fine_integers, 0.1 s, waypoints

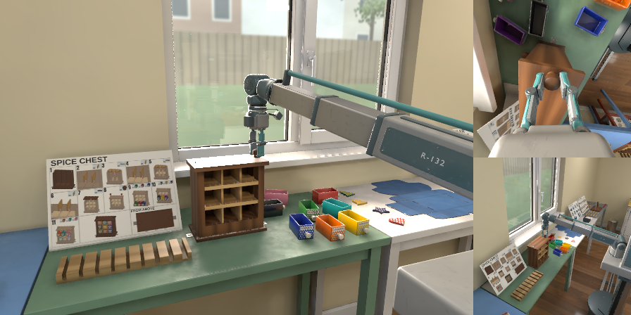R 785 224 1079, 0 0 -100, -96 -28 0, 28. Base. Camera -249 652 1318, 92 -31 -23, -32 -95 0
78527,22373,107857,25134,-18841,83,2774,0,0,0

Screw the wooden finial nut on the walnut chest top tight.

78449,22404,107910,14244,-27970,70,1796,-3,48,-1
